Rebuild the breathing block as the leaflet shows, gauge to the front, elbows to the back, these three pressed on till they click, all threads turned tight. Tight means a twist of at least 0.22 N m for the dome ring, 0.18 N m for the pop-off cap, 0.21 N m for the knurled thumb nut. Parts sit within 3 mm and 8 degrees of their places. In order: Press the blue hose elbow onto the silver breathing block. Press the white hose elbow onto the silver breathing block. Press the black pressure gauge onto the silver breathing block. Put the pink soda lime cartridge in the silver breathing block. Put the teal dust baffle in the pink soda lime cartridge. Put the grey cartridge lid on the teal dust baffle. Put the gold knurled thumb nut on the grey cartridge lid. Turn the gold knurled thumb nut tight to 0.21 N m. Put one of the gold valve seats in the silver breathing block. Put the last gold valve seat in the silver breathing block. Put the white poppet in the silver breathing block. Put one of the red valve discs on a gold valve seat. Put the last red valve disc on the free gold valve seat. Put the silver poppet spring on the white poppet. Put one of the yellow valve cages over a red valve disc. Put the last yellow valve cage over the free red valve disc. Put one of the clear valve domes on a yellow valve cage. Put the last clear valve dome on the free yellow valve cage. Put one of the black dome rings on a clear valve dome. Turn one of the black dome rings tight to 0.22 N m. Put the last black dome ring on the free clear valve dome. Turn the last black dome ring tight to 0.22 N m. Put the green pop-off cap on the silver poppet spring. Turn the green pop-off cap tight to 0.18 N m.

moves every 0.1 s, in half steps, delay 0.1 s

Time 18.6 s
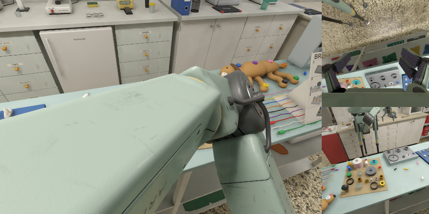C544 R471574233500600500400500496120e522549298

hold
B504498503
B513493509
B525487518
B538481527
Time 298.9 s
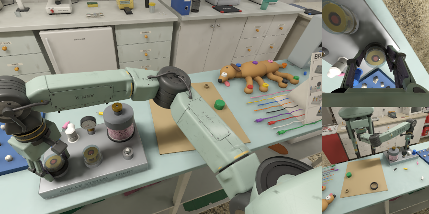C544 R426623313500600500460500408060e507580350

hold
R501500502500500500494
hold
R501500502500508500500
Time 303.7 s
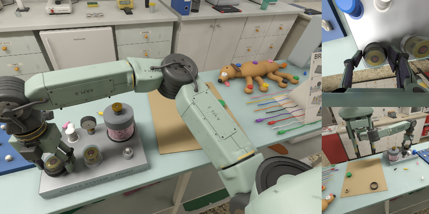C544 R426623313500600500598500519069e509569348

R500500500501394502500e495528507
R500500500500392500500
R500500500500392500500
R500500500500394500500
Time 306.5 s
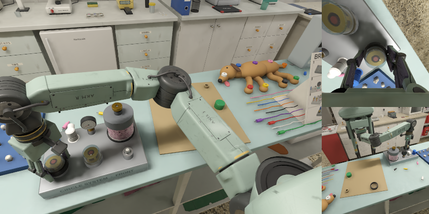C544 R426623313500600500459500409060e507579350

hold
R500500500500502500494
R500500500500518500500
R500500500500540500500
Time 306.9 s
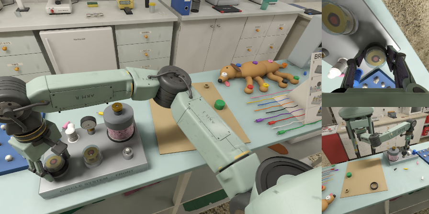C544 R426623313500600500458500409060e507579350

R501500502500568500500
R501500502500592500500
R501502502500604500500
R501502502500606500500
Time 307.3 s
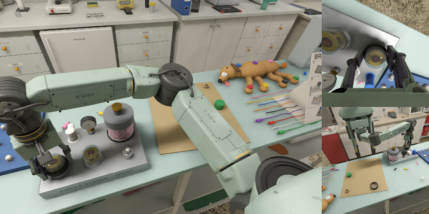C544 R426623313500600500418500443060e508577350

R501502502500608500500e507472496
R501502502500606500500
R501502502500606500500
R501502502500608500500
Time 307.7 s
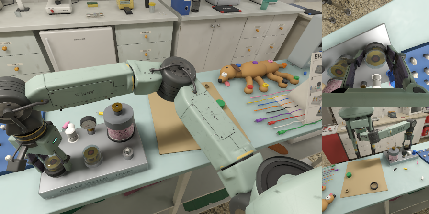C544 R426623313500600500402500517060e509572349

R501502502499608498500
R501502502499606498500
R501502502499604498500e500500500
R503502501499608498500
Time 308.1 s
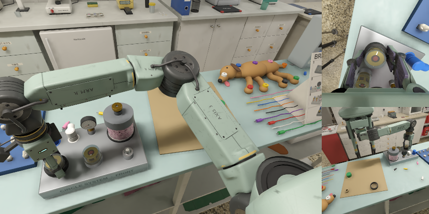C544 R426623313500600500442500582060e510567347

R503502501499606498500e502492496
R503502501499606498500e501504502
R503502501499608498500e499508503
R503502501499606498500
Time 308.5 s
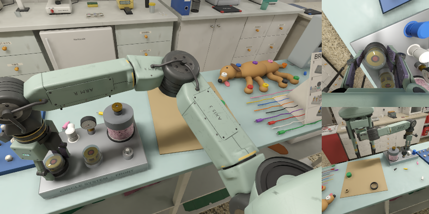C544 R426623313500600501516499599060e510567347

R503502501497608499500e500510504
R503502501497608499500
R503502501497606499500e503498501
R503502501498606501500e500510504
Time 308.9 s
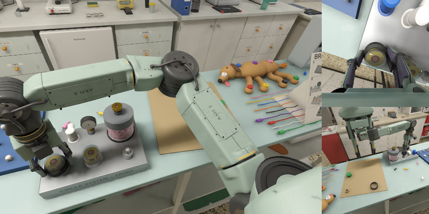C544 R426624313500600501581500559060e509567347

R503502501498606501500
R502502499498608501500e503496501
R502502499500608500500e500508504
R502502499500606500500
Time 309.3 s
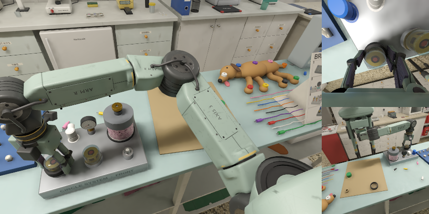C544 R426624313500600500599500486060e510567347

R502502499500590500500
R502502499500566500500e503492498
R502502499500540500500
hold
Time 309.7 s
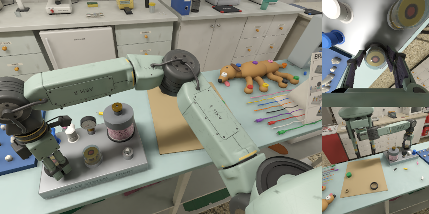C544 R426624313500600500575500434060e510566347

hold
R500500500500500500500
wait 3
R500500500500500500510
R500500500500500500509
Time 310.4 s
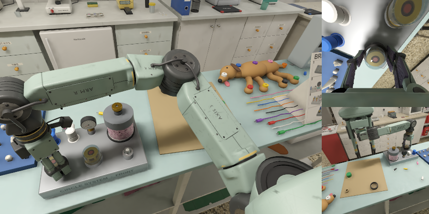C544 R426624313500600500572500431060e510566347

hold
hold
hold
R500500500500486500500
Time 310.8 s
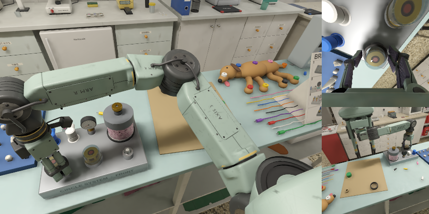C544 R426624313500600500572500431069e510566347

R500500500500464500500
R500500500500438500500
R500502500500412500500
R500502500500398500500
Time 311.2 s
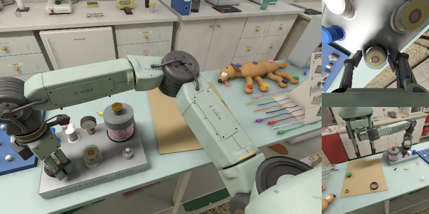C544 R426624313500600500587500450069e510567347

R500500500500392500500
R500500500500392500500
R502500499500392500500
R500500500500394500500
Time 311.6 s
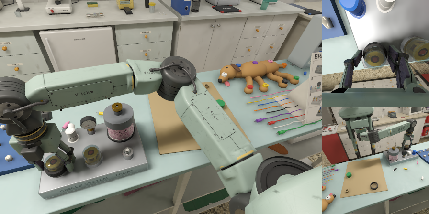C544 R426624313500600500597500524069e509572349

R500500500500396500500
R500500500498394501500e497528506
R500500500498392501500
R500500500500392500500
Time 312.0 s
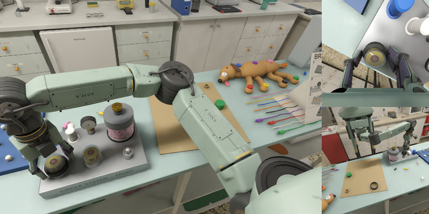C544 R426624313500600500552500585069e508576350

R500500500501392502500
R500500500501394502500
R500500500500392500500e501488497
R499500498500392500500
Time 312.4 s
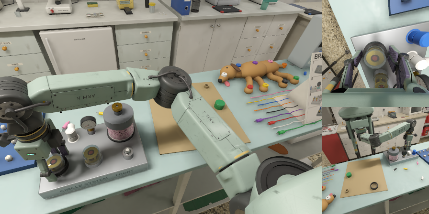C544 R426624313500600500478500598069e507580350

R500500500500392500500
R500500500500394500500
R500500500500392500500e500500500
R500500500501392502500e504486500
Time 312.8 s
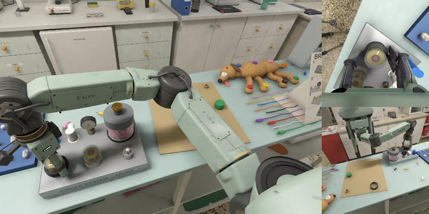C544 R426624313500600500416500554069e507580350

R500500500501394502500
R500500500500394500500
R500500500500392500500
R500500500500392500500e502492499
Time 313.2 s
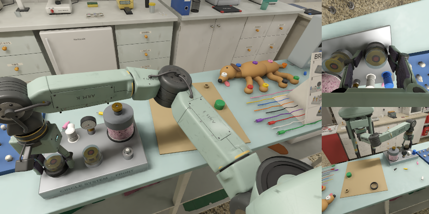C544 R426624313500600500402500479069e507579350

R500500500500392500500e503486498
R500500500500406500500
R500500500500426500500
R500500500500456500500
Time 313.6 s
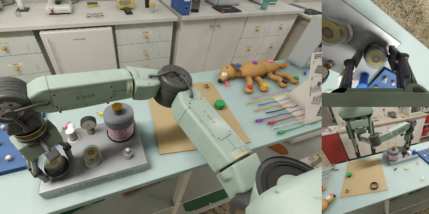C544 R426624313500600500443500418069e507579350

R500500500500482500500
hold
R500500500500500500480
hold
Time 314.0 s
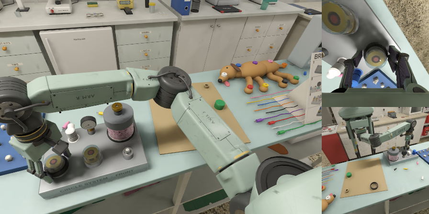C544 R426624313500600500460500408069e507580350

hold
hold
hold
hold
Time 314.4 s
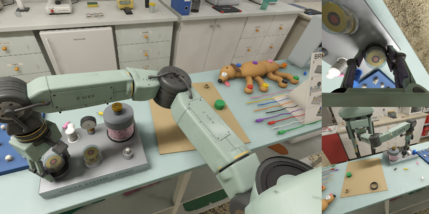C544 R426624313500600500461500408060e507580350

hold
hold
hold
R500502500500514500500
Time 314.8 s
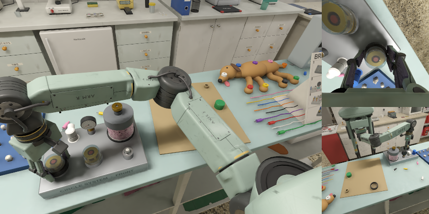C544 R426624313500600500461500408059e507580350

R500502500500536500500
R500502500500564500500
R500502500500588500500
R501502502500602500500
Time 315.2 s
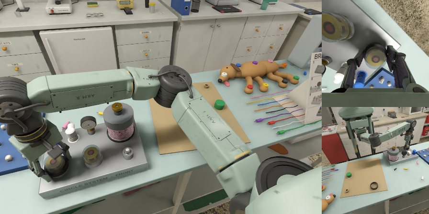C544 R426624313500600500439500421059e507579350

R501502502500610500500
R501502502500610500500
R501502502499608498500
R501502502499610498500
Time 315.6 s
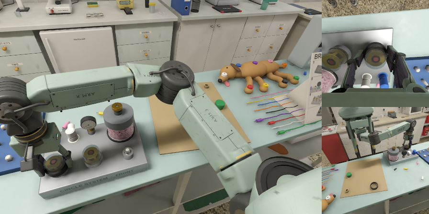C544 R426624313500600500401500485059e508575349

R501502502499608498500
R501502502499610498500
R501502502499608498500
R501502502499608498500
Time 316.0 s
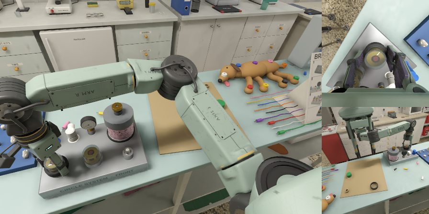C544 R426624313499600500421499561059e509570348

R501502502499608498500e501492497
R503502501499610498500e498504501
R503502501499608498500
R503502501497608499500e499506503
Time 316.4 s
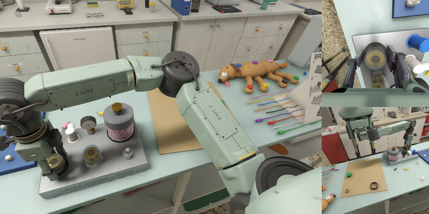C544 R426624313499600501487499599059e510567347

R503502501497608499500e500510504
R503502501497610499500
R503502501497610499500e502506503
R503502501497594499500
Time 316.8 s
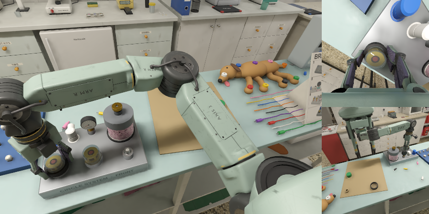C544 R426624313500600501562499579059e509566347

R503502501497574499500e505504504
R503502501498554501500
R503502501498536501500
R502502499498526501500
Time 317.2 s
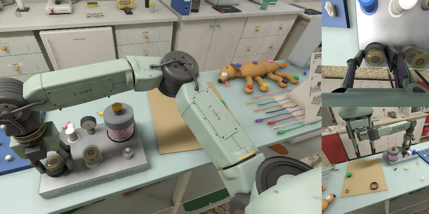C544 R426624313501600501594499534059e509567347

R502502499498522501500
R502502499498522501500
R502502499498522501500e503508505
R502502499498522501500e502522511
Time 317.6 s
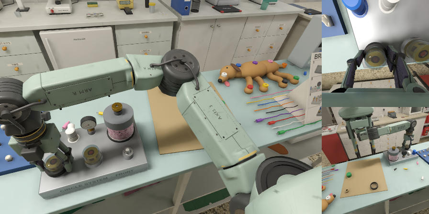C544 R426624313501600501599499516059e509565347

R502502499498522501500
R502502499498522501500e504512507
R502502499498522501500
R502502499498520501500
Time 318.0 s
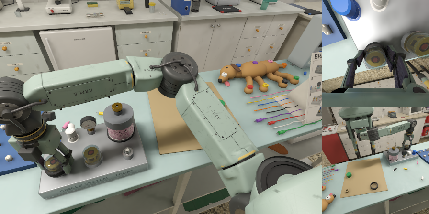C544 R426624313501600500600499500059e509568348

R500500500500496500500
hold
hold
hold
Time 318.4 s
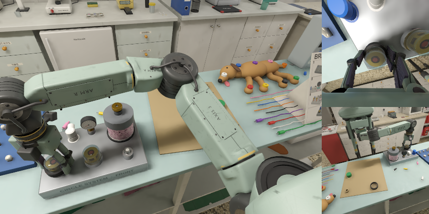C544 R426624313500600500600500497059e509568348

hold
R500500500500496500511
hold
hold
hold
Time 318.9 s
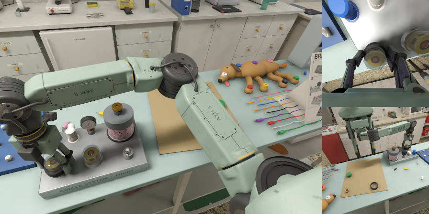C544 R426624313500600500600500498067e509568348

hold
hold
R500486500
R500468500
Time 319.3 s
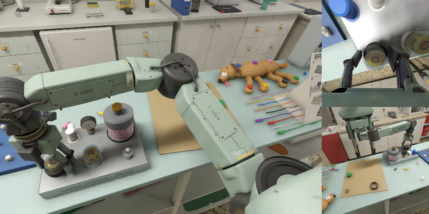C544 R426624313501600500600499499070e509569348

R500442500
R501424506
R505418525500492500500
R511426547500482500500
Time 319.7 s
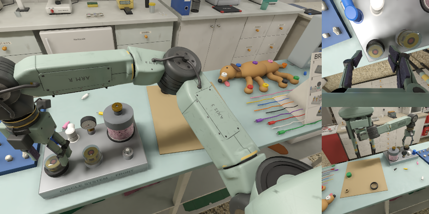C544 R426611314500600500600500499070e510564346

R517444573500472500500
R524458593500466500505
R530472603500462500500
R533482604500460500500
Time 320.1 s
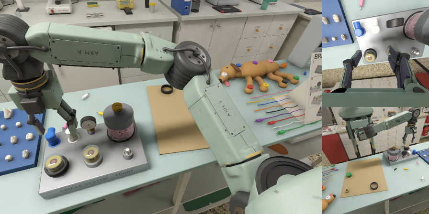C544 R430599330500600500598500520074e515560347

R535490600502460499500
R538496598502460499500
R544500595501460502500
R547502593501460502500
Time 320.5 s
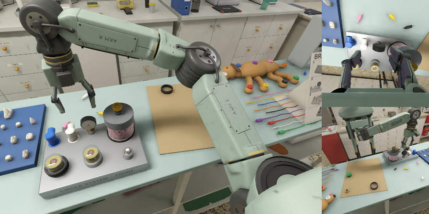C544 R438597351500600500588500548075e523563352

R550506589502460499500
R550508586502460499500
R553510583500460500500
R557512582500460500500
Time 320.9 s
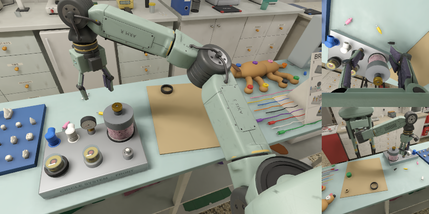C544 R448598370500600500571500571075e532566356

R560516579502460499500
R560516576502462499500
R564518574500462500500e548504507
R569522575500460500500e554504506
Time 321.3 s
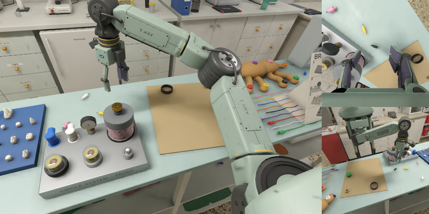C544 R461602386500600500548500588075e541569360

R572522572502460499500
R574524568502460499500
R578528566500460500500
R581530564500460500500
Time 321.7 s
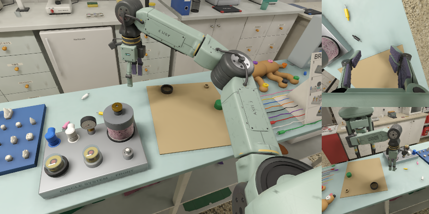C544 R477607402500600500520500598075e552571361

R583534558502460499500
R587538558502460499500e558506496
R589544557500460500500e557506495
R586548552500464500500
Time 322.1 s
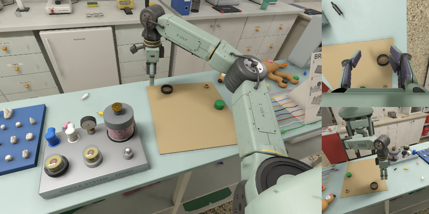C544 R494614414500600500491500600076e563575362

R579558544500468500500
R567560535500472500500
R543550522502482499500
R519534510502492499500
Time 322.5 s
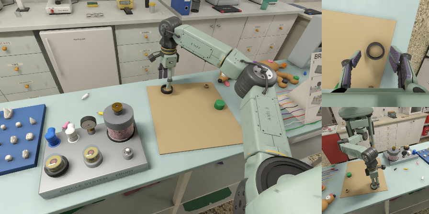C544 R510626423500600499469501595075e573580361

R505520501
hold
hold
hold
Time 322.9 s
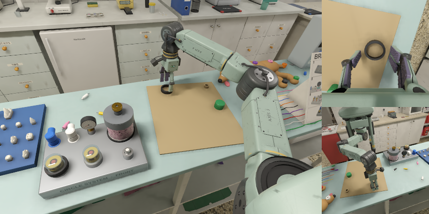C544 R511630423500600500467500595076e576583361

hold
R500510500
R502522499
R502530499
R502528499
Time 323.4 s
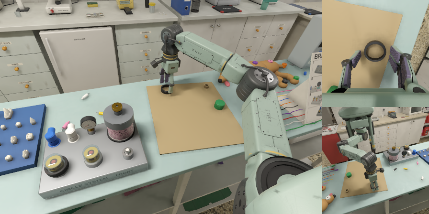C544 R512633423500600500467500595075e576584361

R500516500
hold
hold
R500500500500500500478
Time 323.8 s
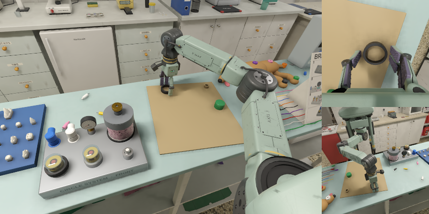C544 R512636423500600500467500595075e577585361

hold
hold
hold
hold
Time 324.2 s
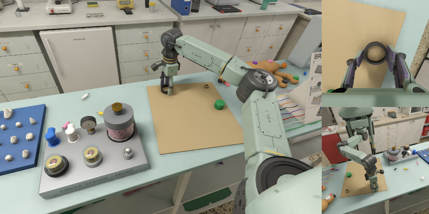C544 R512636423500600500467500595060e577585361

hold
R500500500500500500492
hold
hold
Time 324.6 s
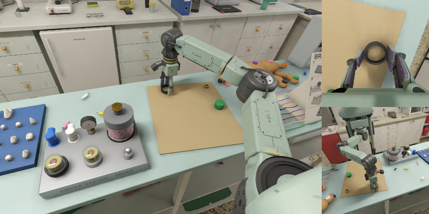C544 R512636423500600500467500595059e577585361

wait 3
R499486498
R497466495500498500500
R490440483500492500500
R481422467500484500500
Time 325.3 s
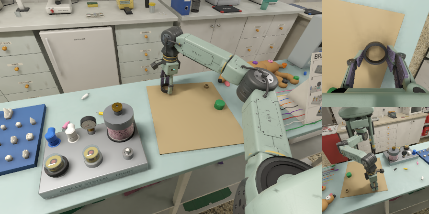C544 R511632423500600500467500594059e576584361

R468416449500474500500
R459420434500466500500
R454430425498462501500
R451436420498462501500
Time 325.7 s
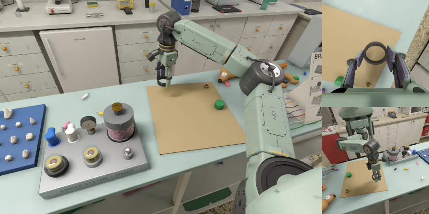C544 R505616413500600501451499587059e576576360

R451444420497462499500
R450450418499460498500
R451458420497460499500
R451460420498460501500
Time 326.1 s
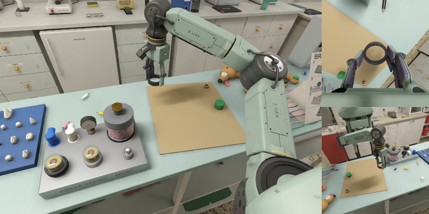C544 R495604396500600501429500570059e573569358

R451464420498460501500
R450466418500460500500
R451470420500460500500
R451472420498460501500
